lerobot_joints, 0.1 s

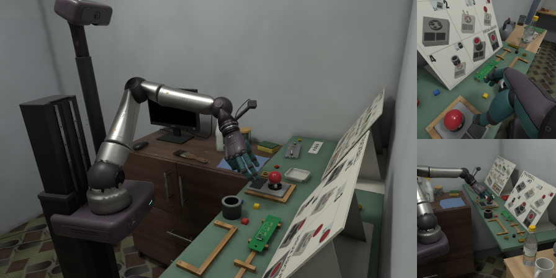R joints -87 47 -88 101 9 51 106, 538 92 106, 52 3 -86, 4 -100 -1, 77, tips 15 1 124, 24 92 126, 6 92 125, -10 41 66, -21 39 59. Torso joints 542. Base. Camera 630 -694 501, -27 90 -34, 96 27 -6
{"j1.pos": -87.1, "j2.pos": 47.2, "j3.pos": -88.3, "j4.pos": 101.1, "j5.pos": 8.7, "j6.pos": 51.0, "j7.pos": 105.7, "grip.pos": 80, "thumb_x.pos": 15.4, "thumb_y.pos": 0.6, "thumb_z.pos": 124.5, "index_x.pos": 24.2, "index_y.pos": 92.4, "index_z.pos": 125.6, "middle_x.pos": 6.1, "middle_y.pos": 92.0, "middle_z.pos": 125.5, "ring_x.pos": -10.0, "ring_y.pos": 40.6, "ring_z.pos": 65.9, "little_x.pos": -21.1, "little_y.pos": 39.4, "little_z.pos": 59.5, "t1.pos": 542.5, "forward.pos": 0.0, "left.pos": 0.0, "turn_left.pos": 0.0}

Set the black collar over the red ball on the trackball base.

{"j1.pos": -75.8, "j2.pos": 42.3, "j3.pos": -84.7, "j4.pos": 93.6, "j5.pos": 7.4, "j6.pos": 71.0, "j7.pos": 98.8, "grip.pos": 80, "thumb_x.pos": 15.5, "thumb_y.pos": 1.4, "thumb_z.pos": 124.5, "index_x.pos": 24.2, "index_y.pos": 91.8, "index_z.pos": 125.6, "middle_x.pos": 6.0, "middle_y.pos": 91.5, "middle_z.pos": 125.5, "ring_x.pos": -10.0, "ring_y.pos": 40.6, "ring_z.pos": 65.5, "little_x.pos": -20.8, "little_y.pos": 39.5, "little_z.pos": 59.6, "t1.pos": 542.4, "forward.pos": 0.0, "left.pos": 0.0, "turn_left.pos": 0.0}
